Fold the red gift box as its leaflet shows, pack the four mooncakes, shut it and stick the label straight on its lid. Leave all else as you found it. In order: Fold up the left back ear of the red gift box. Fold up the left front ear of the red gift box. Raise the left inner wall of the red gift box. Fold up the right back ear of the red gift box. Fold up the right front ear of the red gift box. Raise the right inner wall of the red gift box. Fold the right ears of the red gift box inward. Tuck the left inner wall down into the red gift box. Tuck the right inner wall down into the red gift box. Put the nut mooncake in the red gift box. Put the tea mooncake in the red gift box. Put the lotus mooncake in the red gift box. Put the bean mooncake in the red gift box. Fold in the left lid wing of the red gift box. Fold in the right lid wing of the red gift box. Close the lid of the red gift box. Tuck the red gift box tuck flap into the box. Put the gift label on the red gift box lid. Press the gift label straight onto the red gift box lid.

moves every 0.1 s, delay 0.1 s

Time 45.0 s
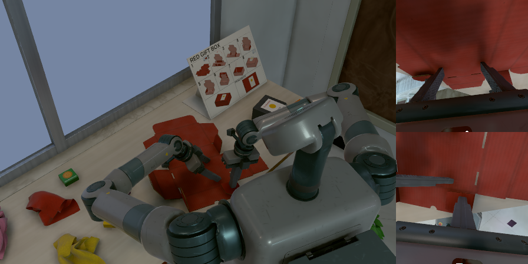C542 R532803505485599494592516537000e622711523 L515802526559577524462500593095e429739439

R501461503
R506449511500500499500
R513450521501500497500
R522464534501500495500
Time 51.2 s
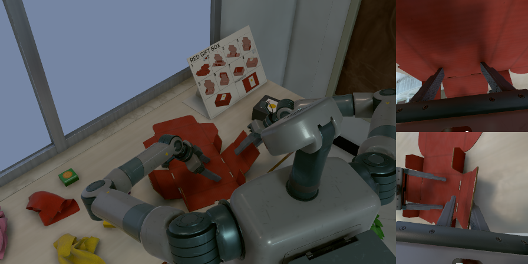C542 R541789536443582499578554532024e657709513 L515802526559577524462500593095e428739439

hold
hold
hold
hold
R497500498505500485500
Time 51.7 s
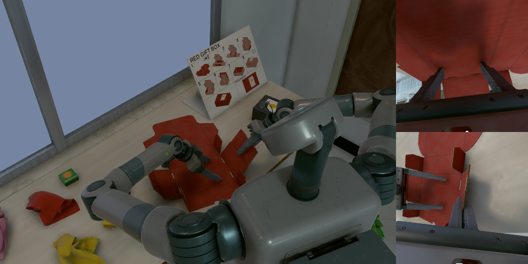C542 R540789536443582500578554532003e657709513 L515802526559577524462500593095e428739439

R496499497511500470500e445474528
R498502499516500458500e418466536
R504508501518499455500
R511516504516499457500
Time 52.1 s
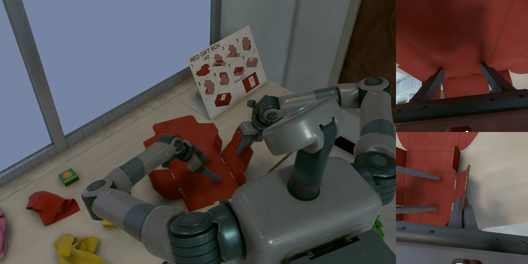C542 R540789536472595511590523536003e644703519 L515802526559577524463500593095e428738439

R514522506514499462500
R513527505512500469500
R510528504509500476500
R506522502505500486500
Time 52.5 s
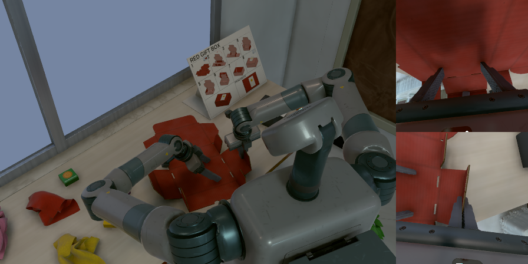C542 R545795538514595529590476536003e616698526 L515802526559577524463500593095e429739439

R502512501501499496540
R500502500494499513540
R501493500488500528537
R508478502485500537500
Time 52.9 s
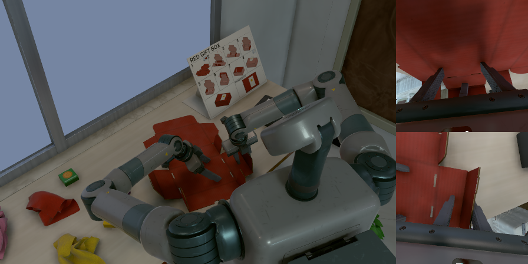C542 R545799538515595529589475537043e610701526 L515802526560577524463500593095e429739439

R512462504485500538500
R513447506490500528500
R509440504495502516500e547475486
R502445498497509505500
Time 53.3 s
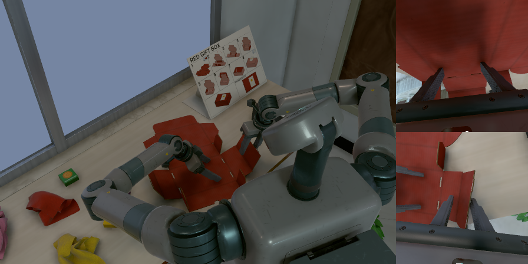C542 R549787539478597514591515537044e642699521 L515802526559577524463500593095e428739439

R497457491495518500540
R493473484492529498540
R490486479490538498525
R488495475489544498500
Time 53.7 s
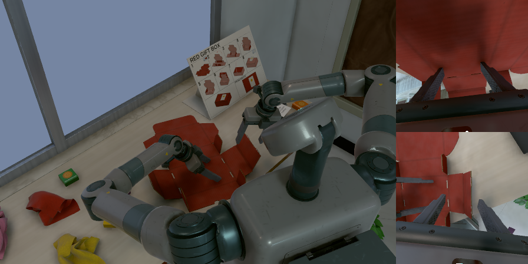C542 R548773536480597513597518515090e646691520 L515802526559577524463500593095e429739439

R487498474489547498500e471498510
R486499473489547498500
R486499473488547499500
R486499473488547499500
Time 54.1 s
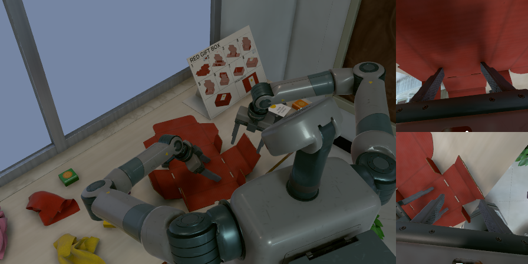C542 R544772527488599509591514461090e637691522 L515802526559577524463500593095e429739439

R486499473488547499500
R485499472489547499500
R486499473489545499500e480503504
R489499481492532499500e486502503 Le505504502
